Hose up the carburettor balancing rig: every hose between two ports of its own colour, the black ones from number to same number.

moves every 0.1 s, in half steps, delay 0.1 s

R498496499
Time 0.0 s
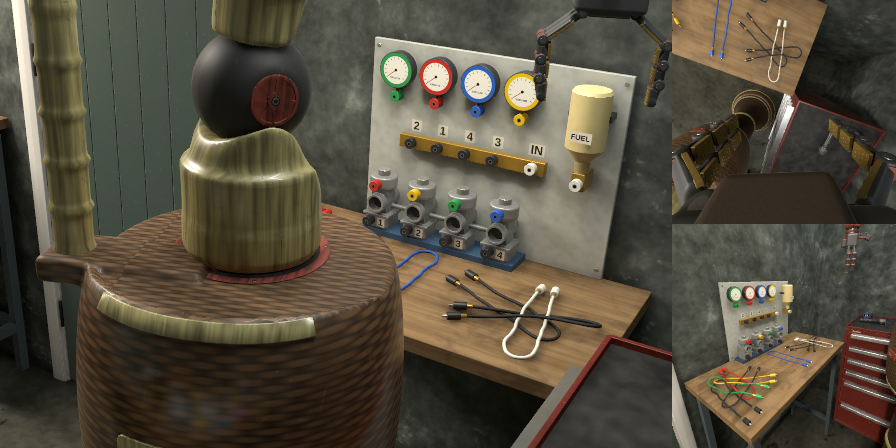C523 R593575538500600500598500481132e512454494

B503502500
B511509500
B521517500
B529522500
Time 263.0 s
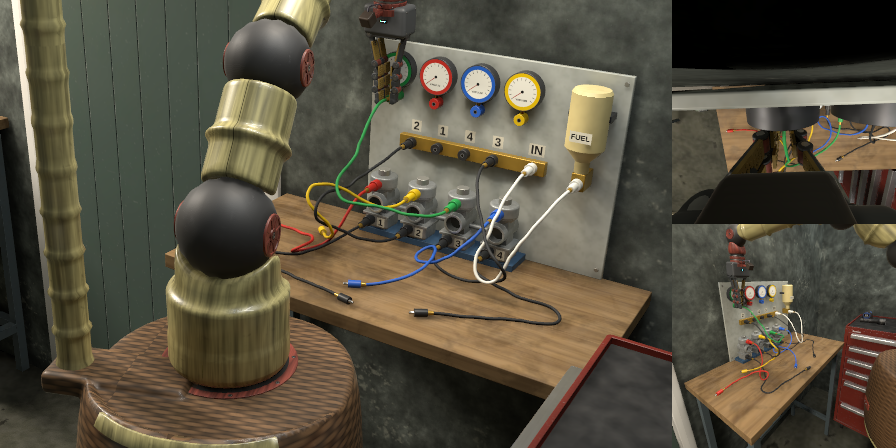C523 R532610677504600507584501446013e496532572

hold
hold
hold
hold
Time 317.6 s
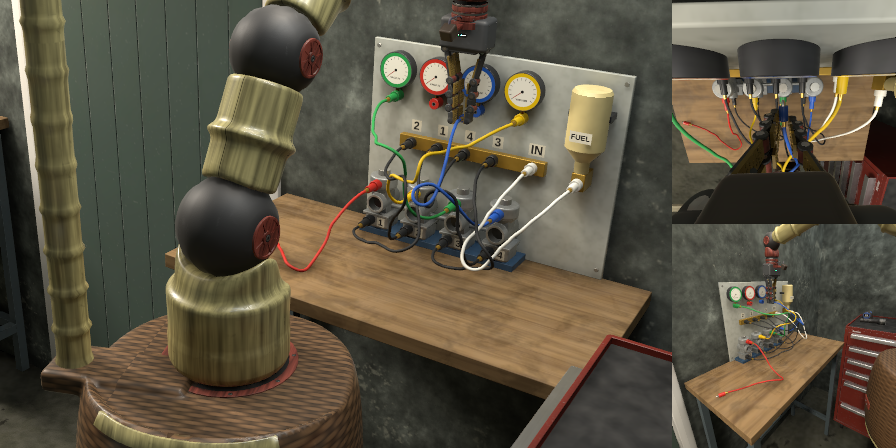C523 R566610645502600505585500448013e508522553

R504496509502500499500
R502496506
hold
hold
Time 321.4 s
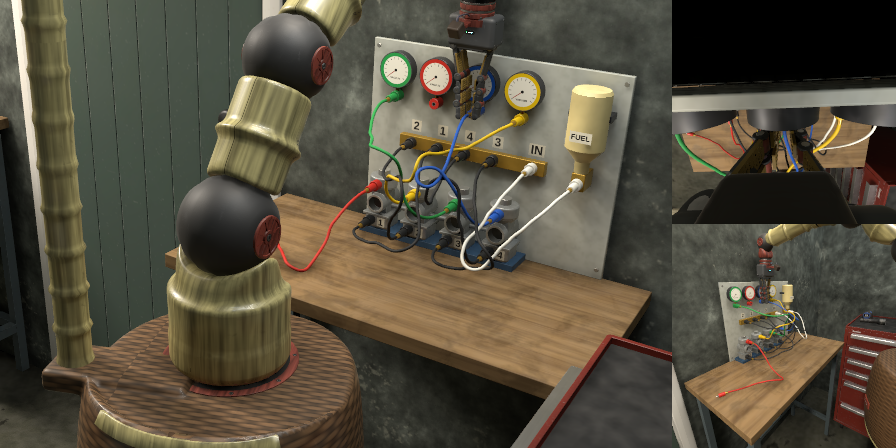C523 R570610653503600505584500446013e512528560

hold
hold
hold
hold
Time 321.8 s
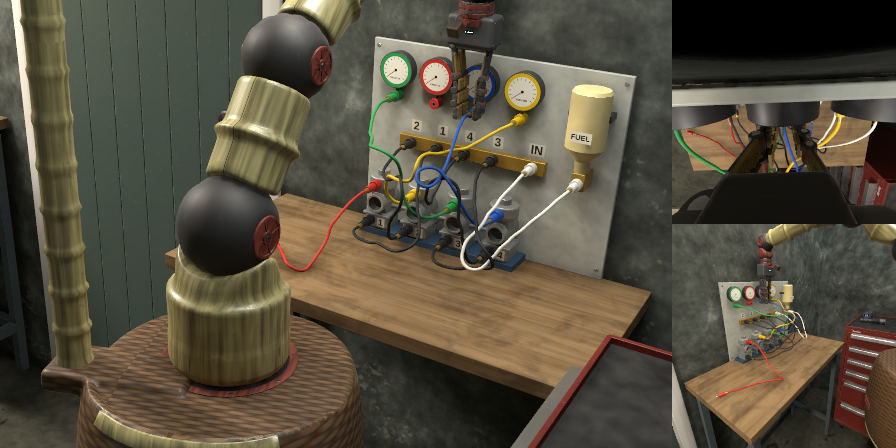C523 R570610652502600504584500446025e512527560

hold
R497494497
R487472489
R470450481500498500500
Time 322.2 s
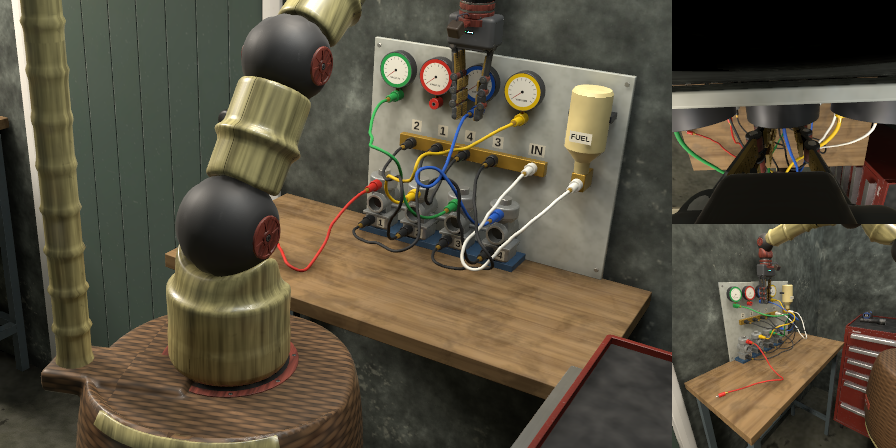C523 R570610652502600504584500446026e512528560

R437434479502492499500
R406436481502486499504
R378452490500478500500
R364470502500472500500
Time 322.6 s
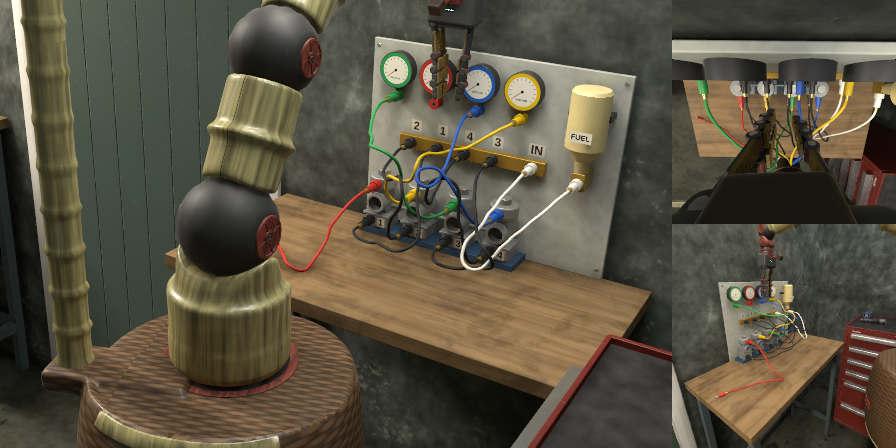C523 R556598649502600506588501452026e505520554

R360492518500468500500
R362506527501466502500
R364522533499462502500
R367530536501460502500
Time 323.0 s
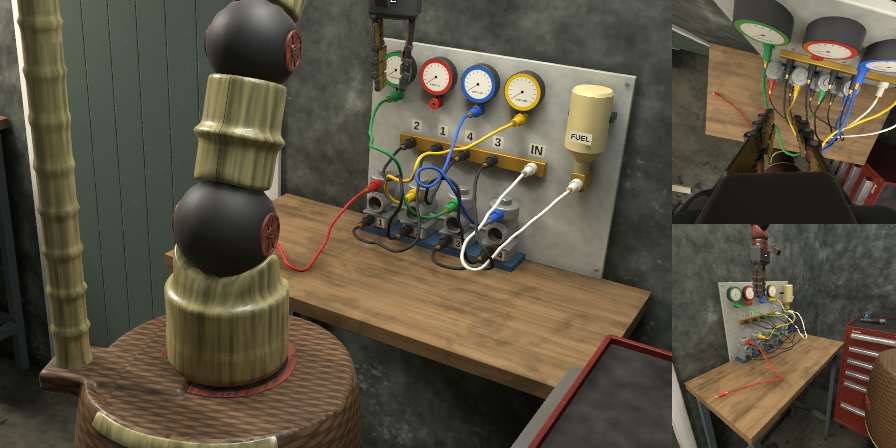C523 R529597653502600506596500473030e492514550

R368532540501458502500
R370534540502456501500
R375544536502456501500
R383560534502456501500
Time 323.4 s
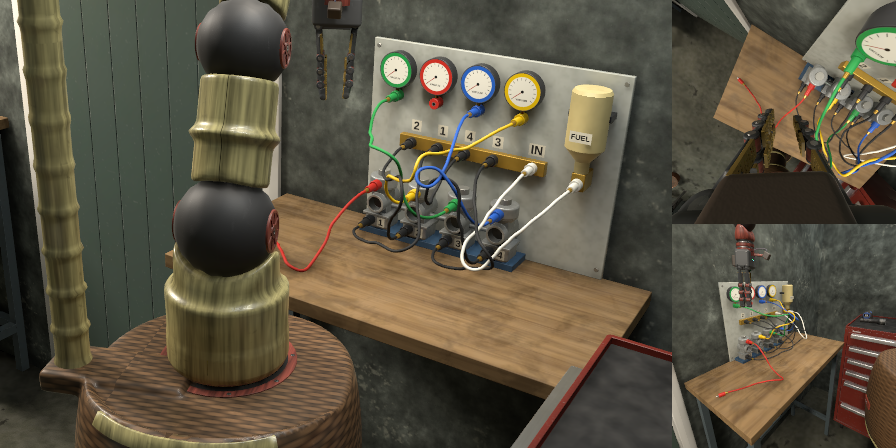C523 R502605661500600506600500502030e484515554

R396582531501458502500
R412600527501458502500
R433618521502458501500
R446626516503460503500
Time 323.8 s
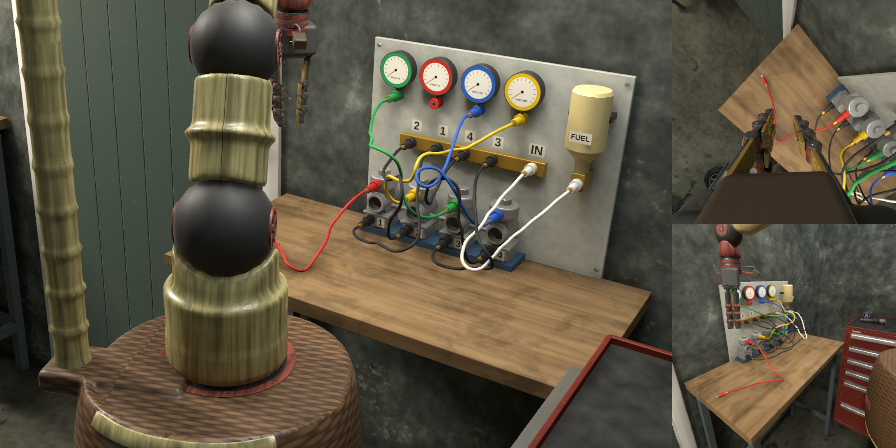C523 R481622668498600506595500531030e476521562

R454630512503464503500
R456630513502468501500
R460626512502472501500
R466614511502478501500
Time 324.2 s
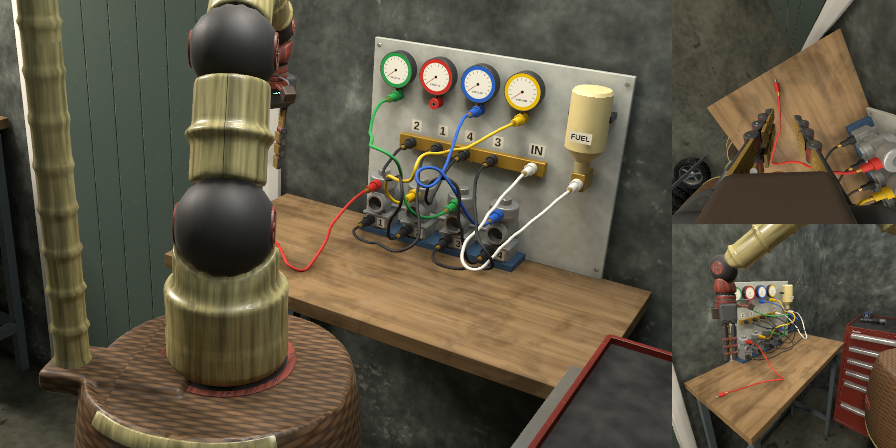C523 R471649671496600506585500553030e473530571

R479592507502484501500
R487570505502490501500
R493546504
R495532503
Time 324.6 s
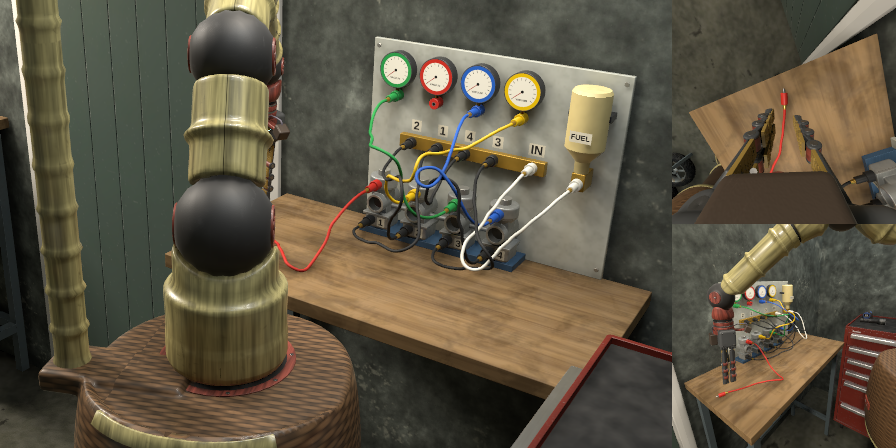C523 R467665673495600506579500561030e471540579

R499514504
R501506502
R502500499
hold
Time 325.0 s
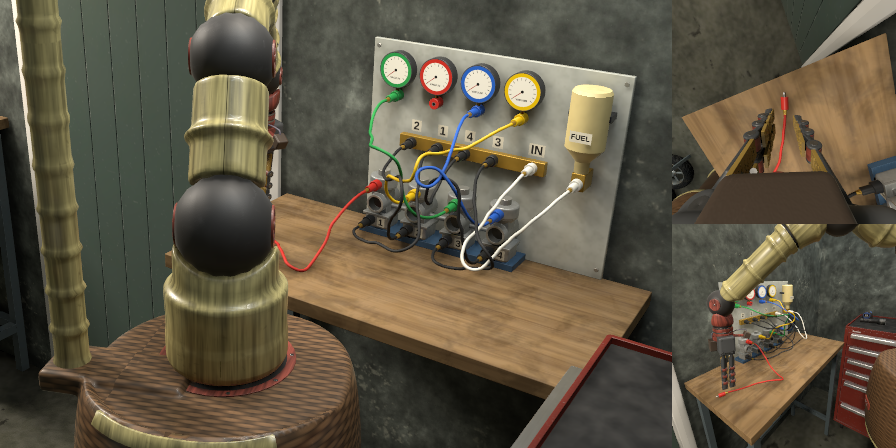C523 R466670674495600506579500562030e470543581

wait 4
R506496498
hold
hold
hold
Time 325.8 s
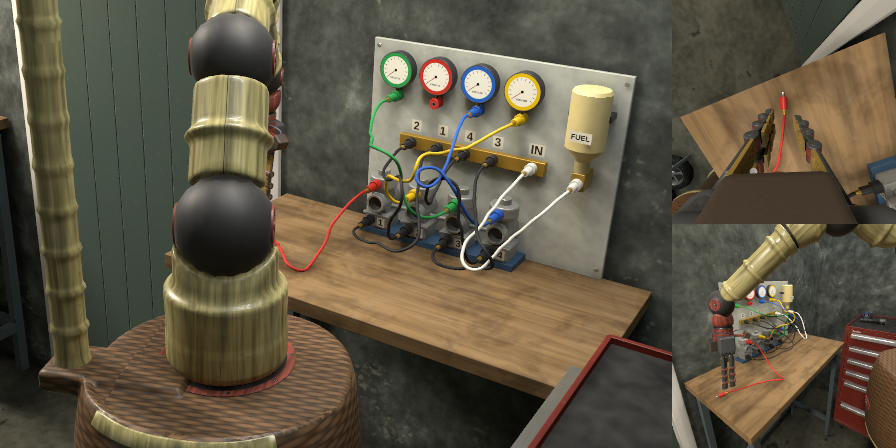C523 R466670674495600506579500562030e471543581

R497522505500500500497
R494546510
R496556509
R498538507
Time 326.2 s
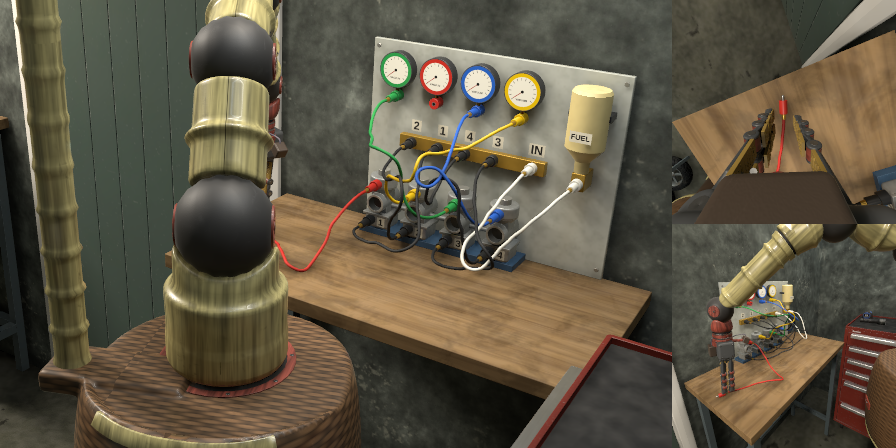C523 R465677676495600506579501562028e470547584

R499518498
R501502496
hold
R501498498500500500473
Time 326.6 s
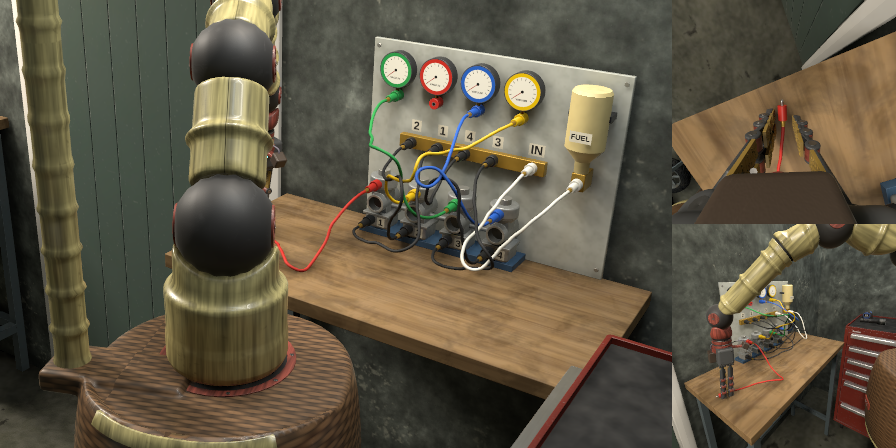C523 R465681677495600506579500562027e470550586

hold
hold
hold
hold
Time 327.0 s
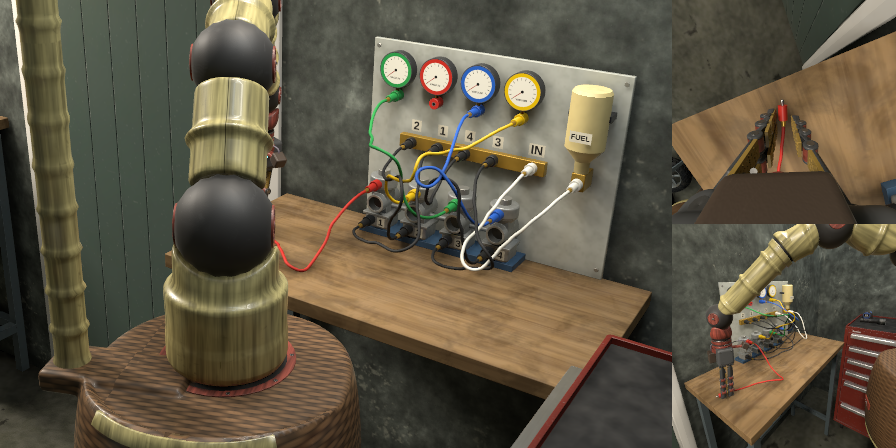C523 R465681676495600505579501562020e470550586

hold
hold
hold
hold
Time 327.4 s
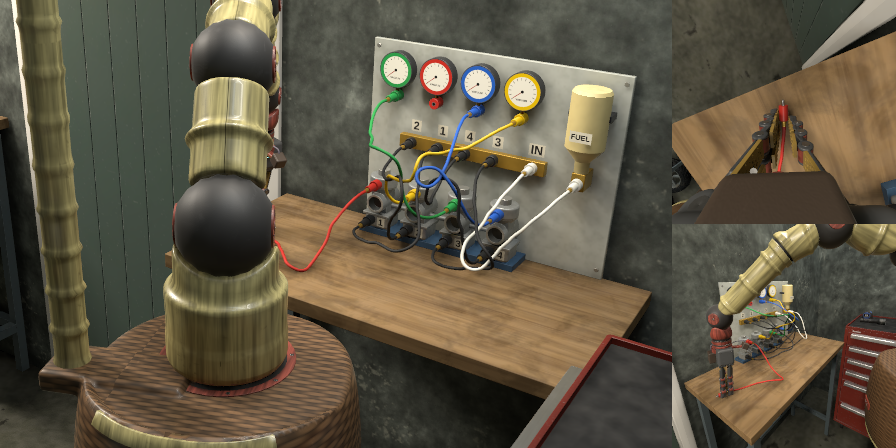C523 R465681677495600506579501562013e470550586

hold
hold
hold
R505470495
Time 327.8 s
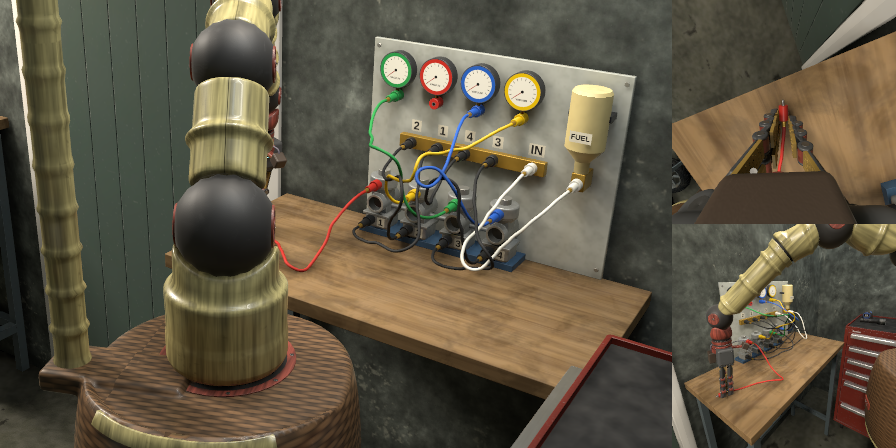C523 R465681677495600506579500562013e470550586

R508444492500502500500
R516408483502508499500
R523392469500516500500
R528372466500526500500
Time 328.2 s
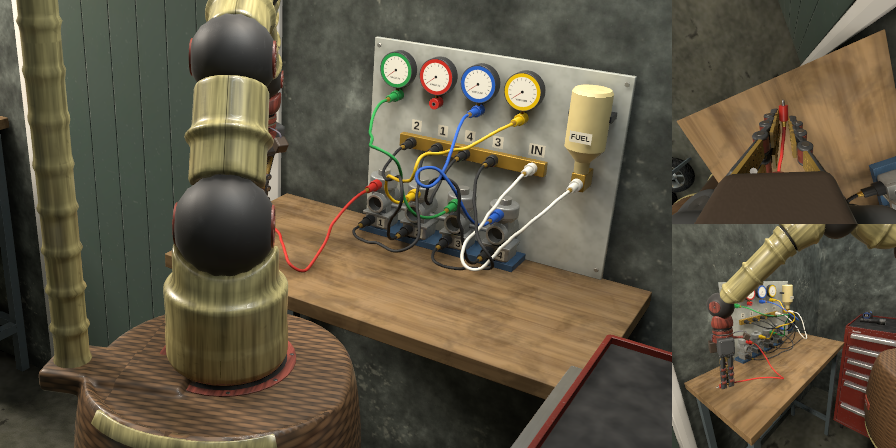C523 R467669675495600507581500559013e470544582

R533368460498532499500
R535368460498536499500
R540370457498538499500
R550374454498542501500
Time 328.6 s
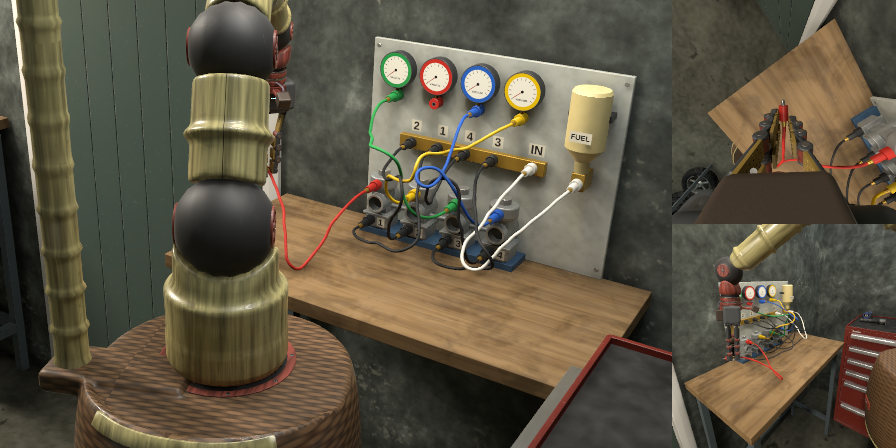C523 R473644667497600508592499539013e473528569

R562378451498544501500
R577392447498546501500
R589402444498548501500
R598416441498548499500
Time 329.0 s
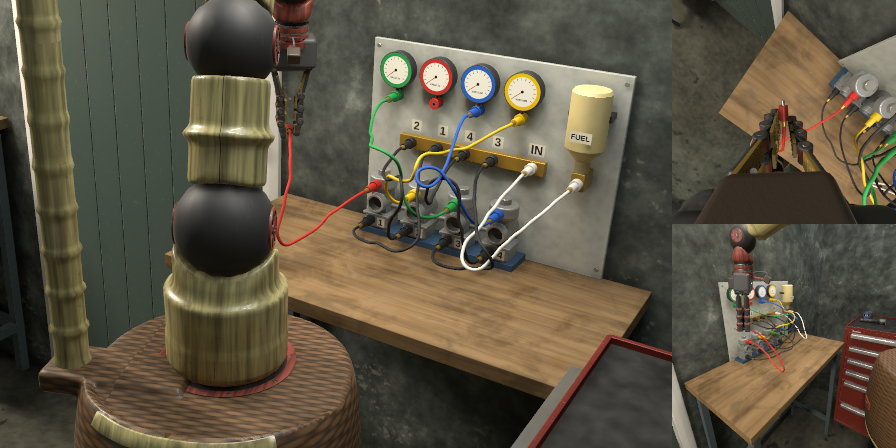C523 R486621657499600509599500510013e476517554

R605424442498546499500
R607430441498544499500
R612430444498544501500
R618440455498542499500
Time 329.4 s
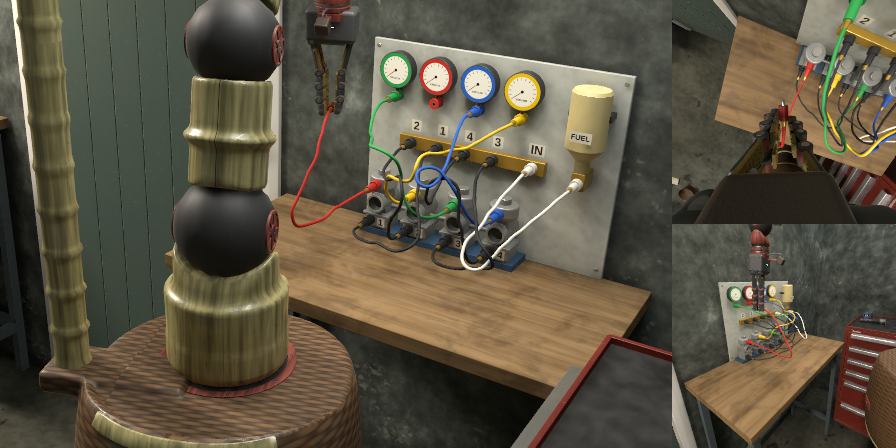C523 R506606646501600508598500479013e481510543

R624460468498538499500
R620498500498532499500
R609528530499528498500
R592546551499522498500
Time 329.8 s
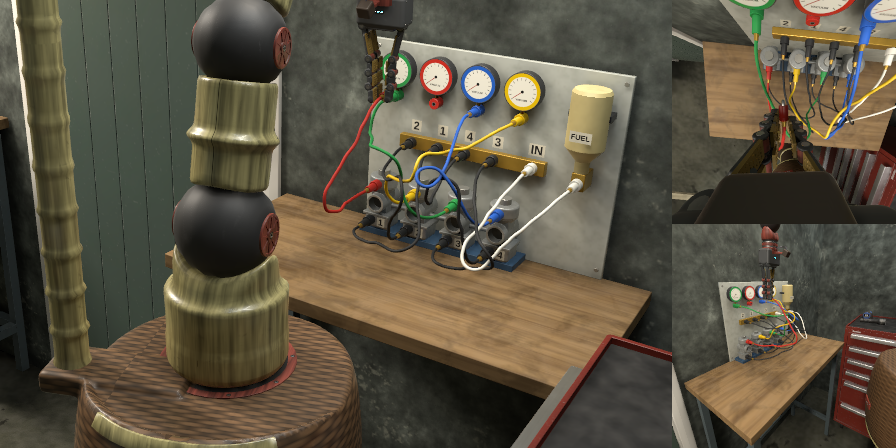C523 R530601642503600507590501456013e488509541

R575544557499516498500
R558532555
R546520550
R531508540
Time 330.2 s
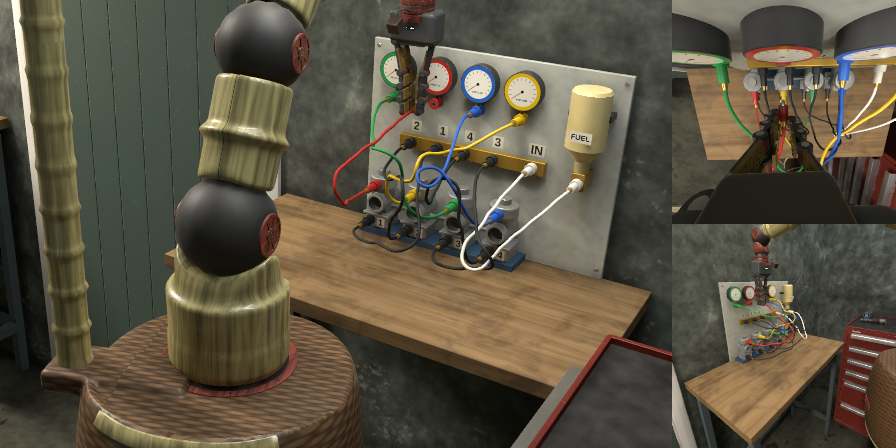C523 R544609654503600505585500447013e498519554

R520502528
R511498518
R507496511
hold
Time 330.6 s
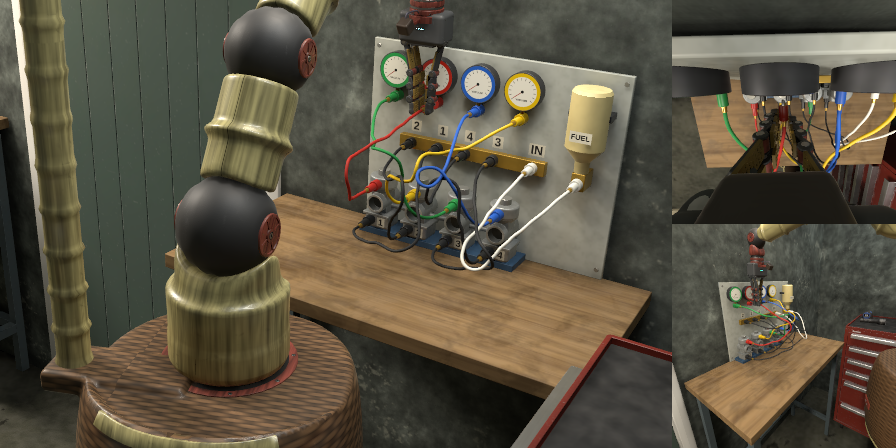C523 R549610659504600506585500448013e501524560

R501496502
hold
hold
hold
hold
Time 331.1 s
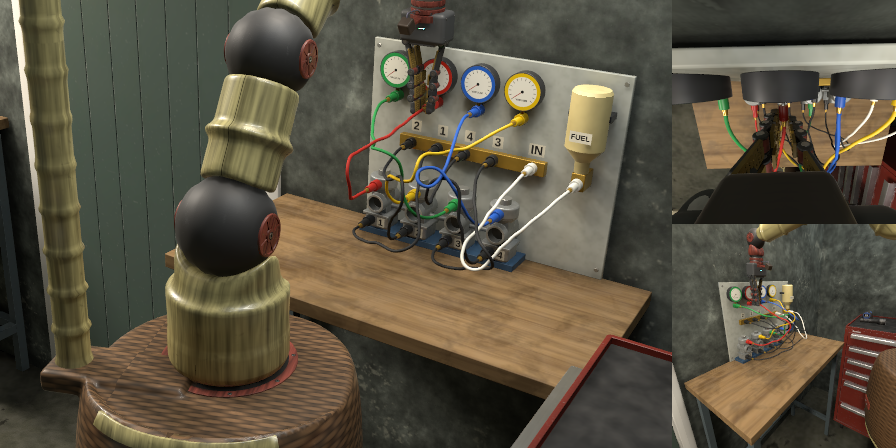C523 R549610660504600506585500448013e502525561

hold
R495498497
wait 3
R499496502500502500500
R503496510499504502500
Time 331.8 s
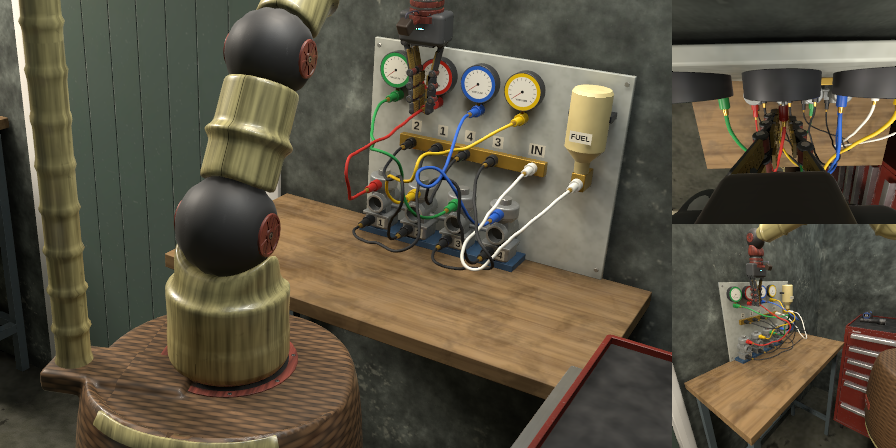C523 R548610660504600506585500448013e502525561

R505496513
R508496514500500500500
R510494514503500497500
R510492516505500497500
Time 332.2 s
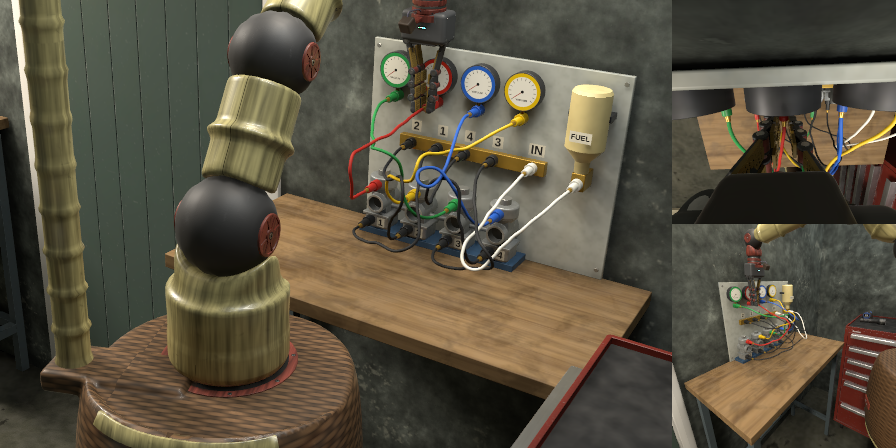C523 R550610663503600505584500446013e503527564

R512492522507500496500
R515494525
R515492527507500496500
R518492528509498496500
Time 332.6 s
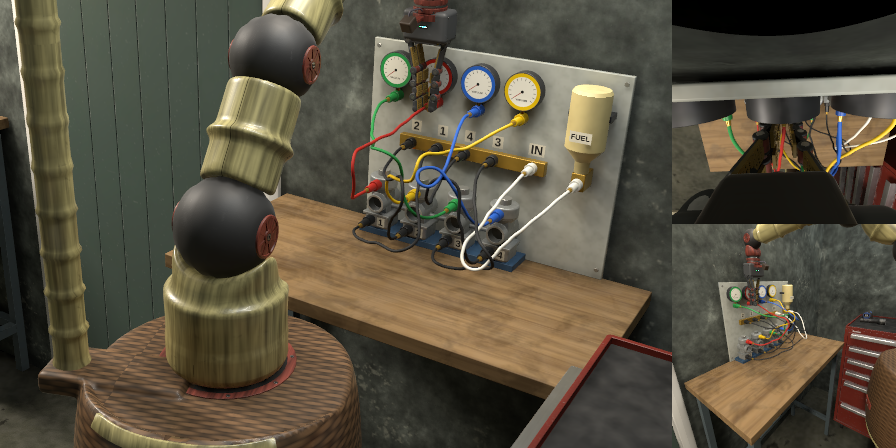C523 R550610664504600505584500446013e504530567

R518494528
hold
R512492522509500496500
hold
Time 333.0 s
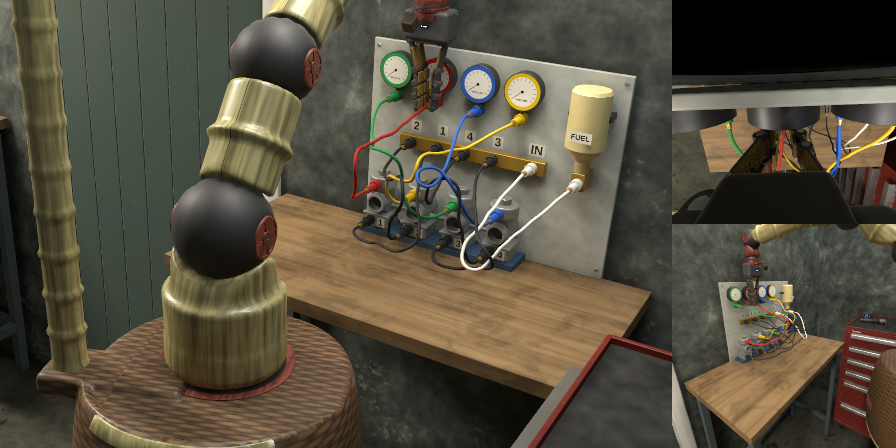C523 R551610665504600505584500446013e505532568

hold
R507494513506500498500
R501496504502500499500
R497496497500500500500
R494498493499500502500
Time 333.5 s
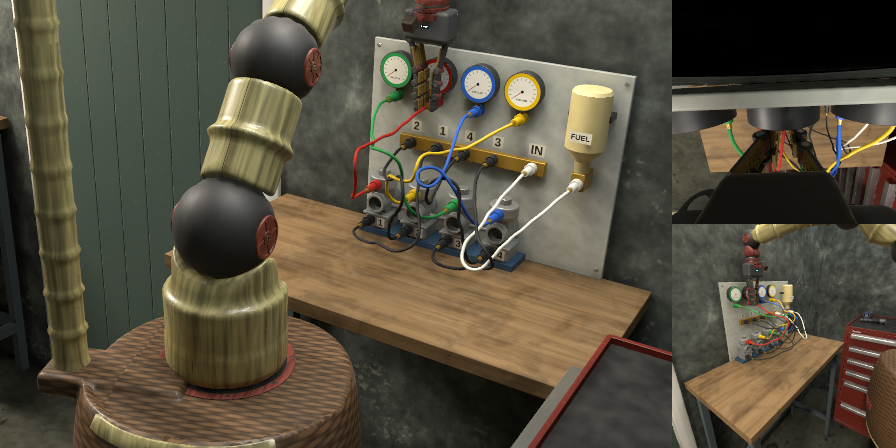C523 R551610665503600505584500446013e505531568

R494498491
hold
hold
R496494493500500500500
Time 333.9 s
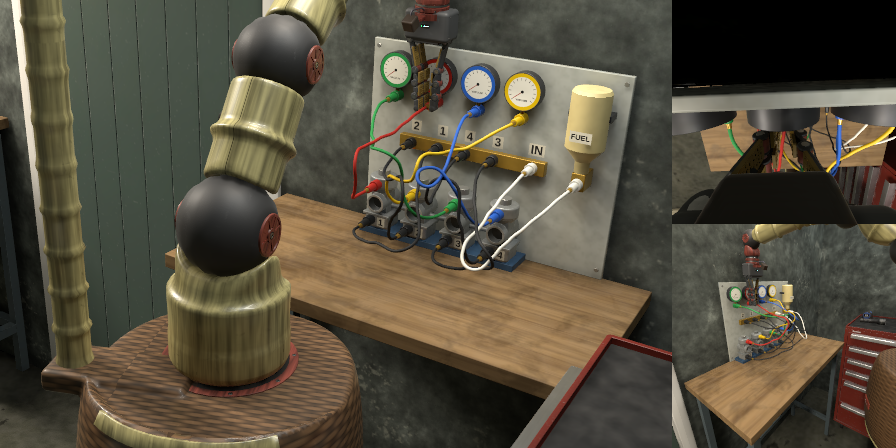C523 R551610665503600504584500446013e504529566

hold
hold
hold
R494494493500500500513
hold
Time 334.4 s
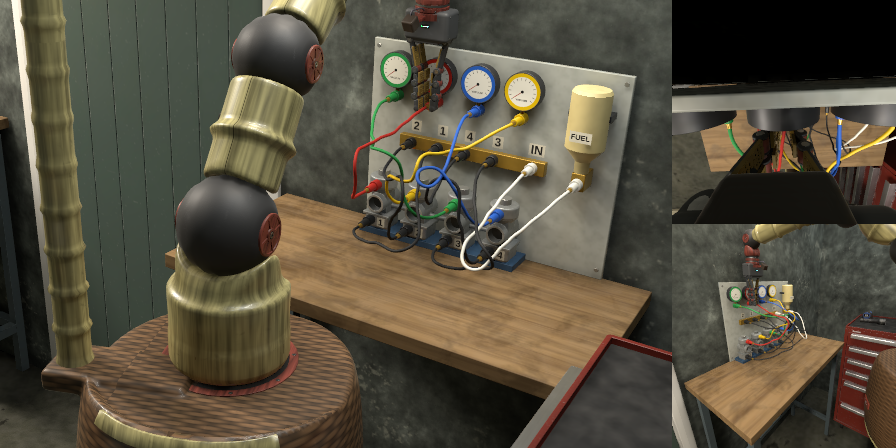C523 R551610665503600505584500446013e504529566

hold
hold
hold
hold
hold
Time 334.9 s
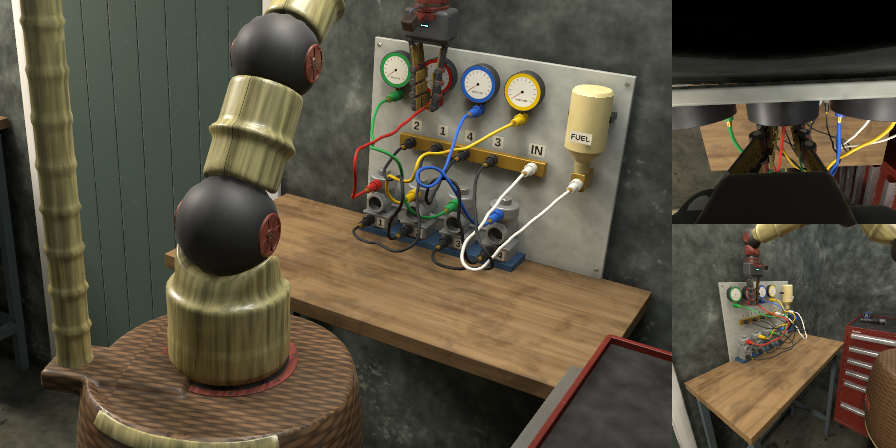C523 R551609664503600505584500446023e504529565

hold
R499496498
R492480486
R482460470
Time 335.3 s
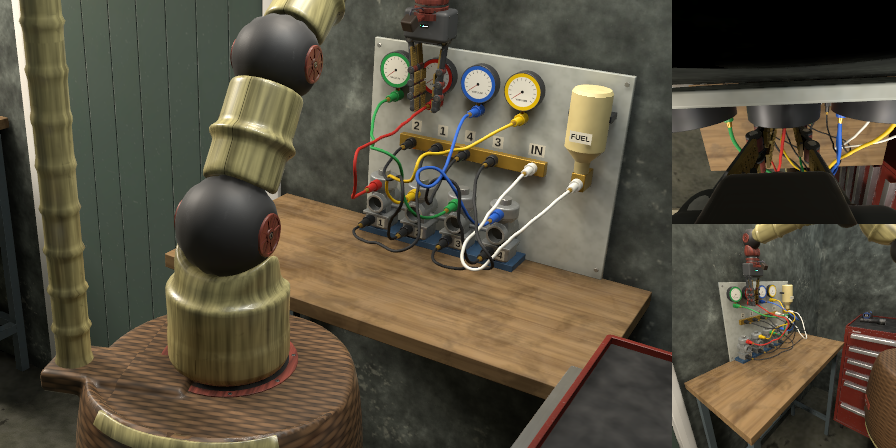C523 R551610665503600504584500446026e504529566

R463446445500500500500
R449442422
R435448401497500503500
R430454390
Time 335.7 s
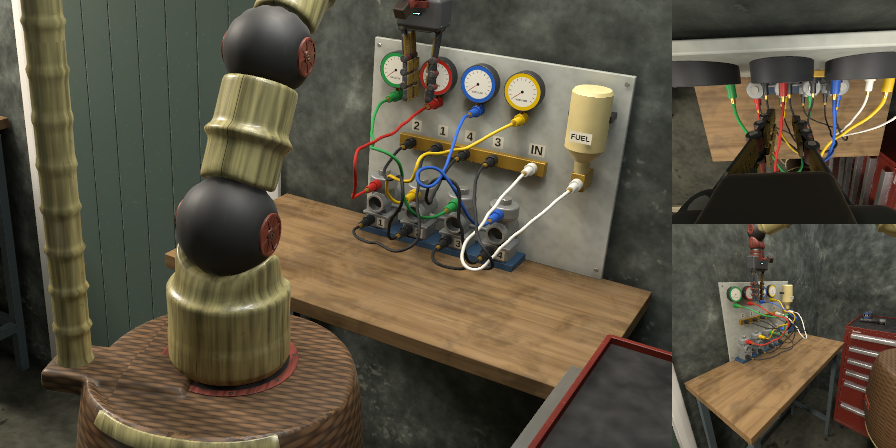C523 R545602655503600504584500446026e499520556

R427462387495500503500
R428464389495500503500
R434470397495500503500
R444472411495500503500
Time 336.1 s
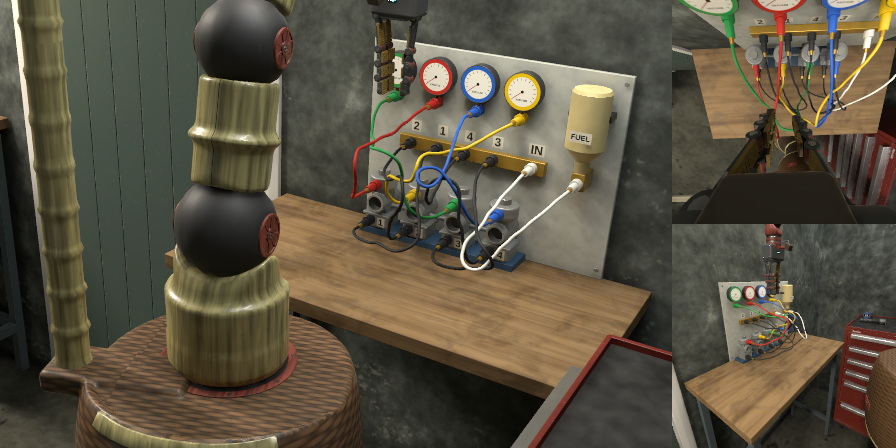C523 R532595636502600503584500446026e488507536

R458480432
R471484452
R485492473
R495494487
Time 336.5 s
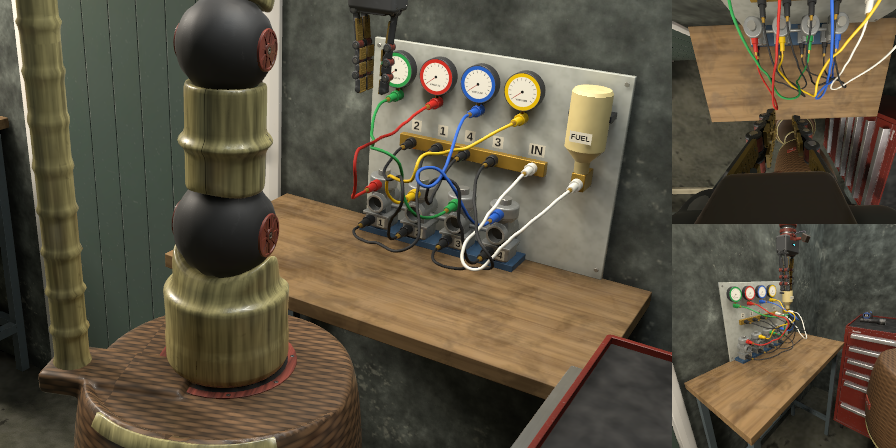C523 R522590620501600501584500446026e482502523

hold
hold
hold
hold
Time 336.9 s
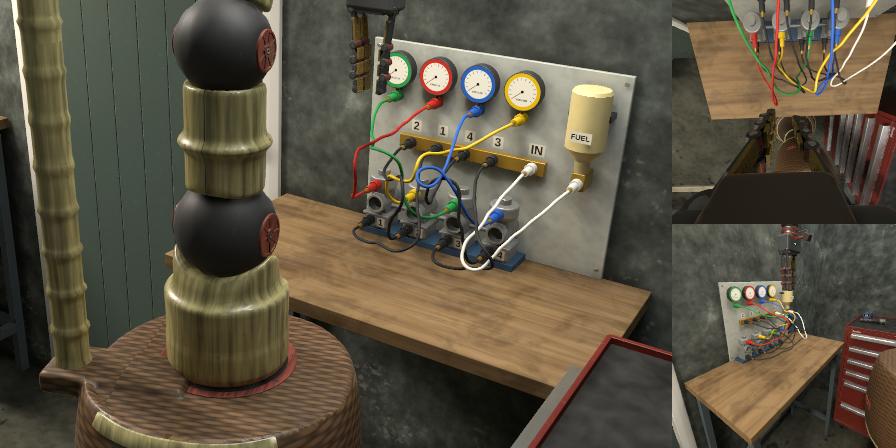C523 R521590618500600500584500446026e482502522

R501496498
R501496498
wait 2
R499496498500500500540
R499496498500500500540
R499496498500500500540
R501498496500500500540
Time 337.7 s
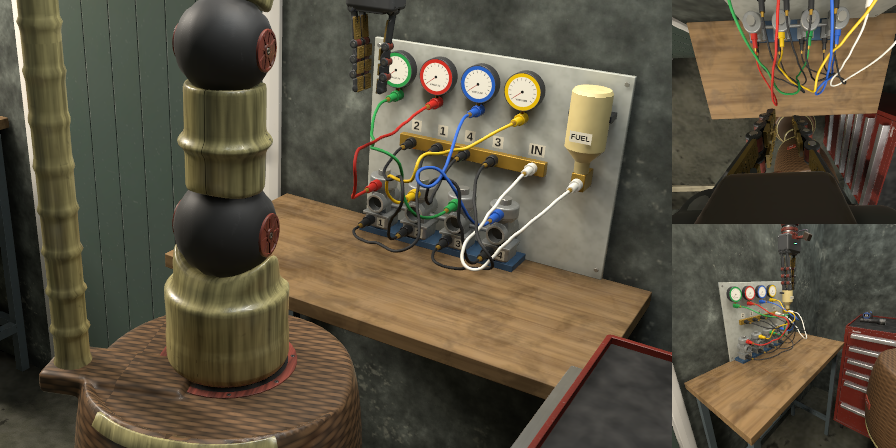C523 R521589618500600500584500446026e482502522

R501498496500500500540
R501498498500500500540
R499496498500500500540
R499496498500500500540
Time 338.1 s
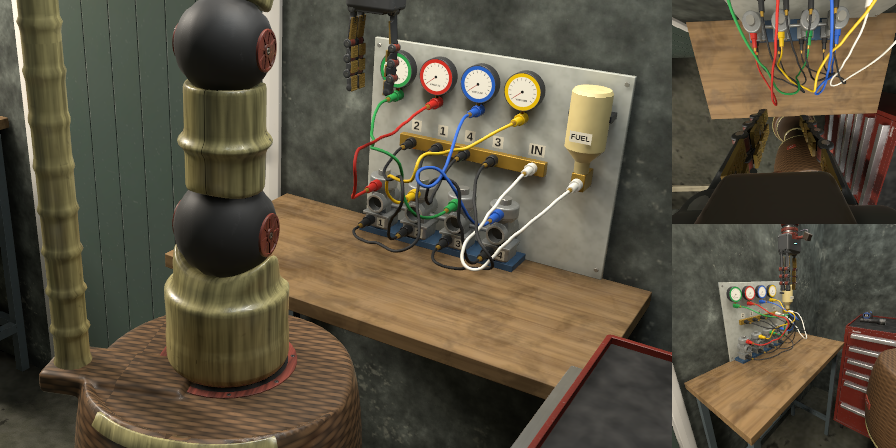C523 R521589618500600500584500446056e482502522

R499496496500500500540
R499498496500500500540
R501498498502500499540
R501498498502500499540
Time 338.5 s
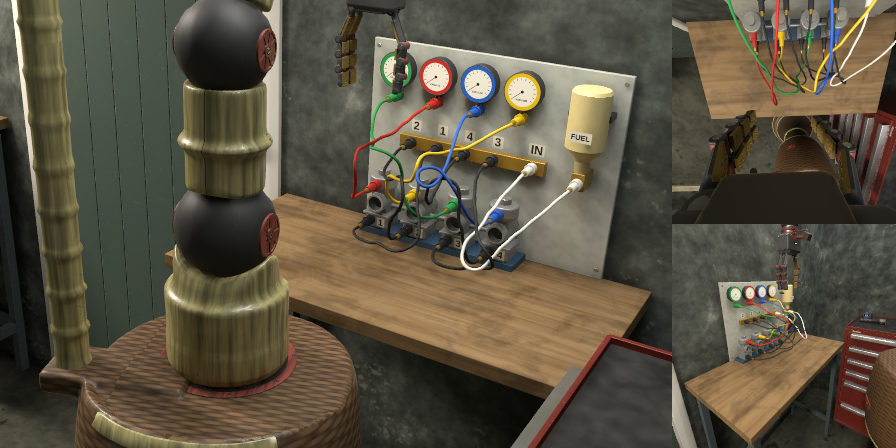C523 R521589618500600500584500446092e482502522

hold
hold
R499496498
hold
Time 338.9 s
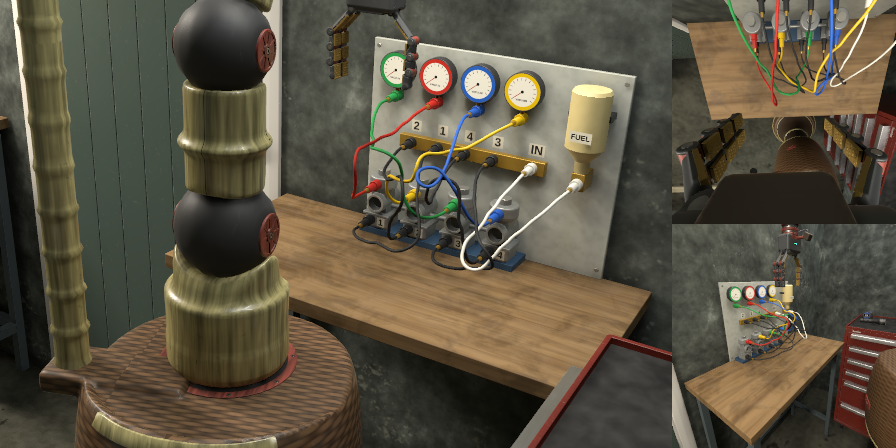C523 R521589618500600501584500446126e482502521

hold
hold
hold
hold
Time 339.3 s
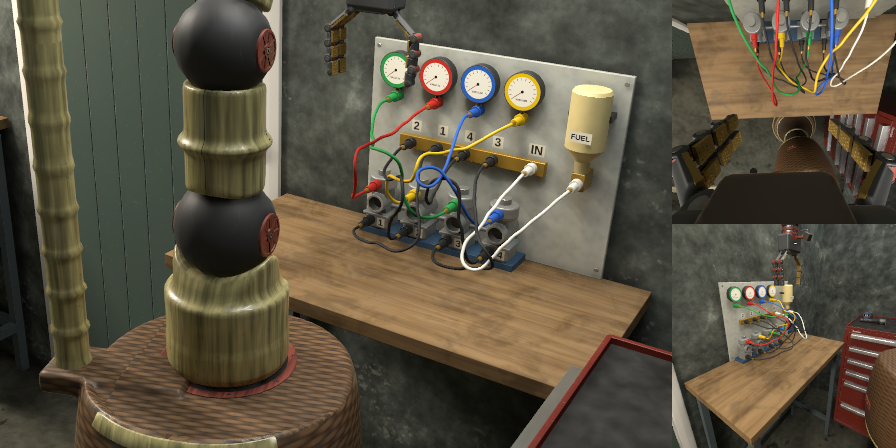C523 R521589618500600501584500446132e482502521

hold
hold
hold
hold
